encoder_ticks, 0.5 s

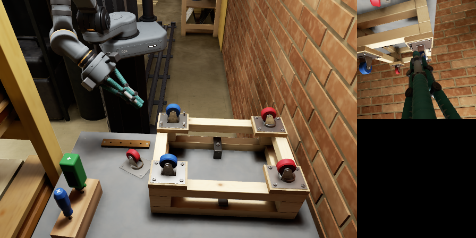R joints 54 -27 25 132 62 55 -20, 523 -82 226, 43 59 -69, -89 15 -43, 7. Torso joints 749. Base. Camera 1233 -269 775, -69 33 -65, 42 91 1
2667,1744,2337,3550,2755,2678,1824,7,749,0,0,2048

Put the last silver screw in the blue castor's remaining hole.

2822,1525,2489,3660,3131,2857,1152,7,750,0,0,2048
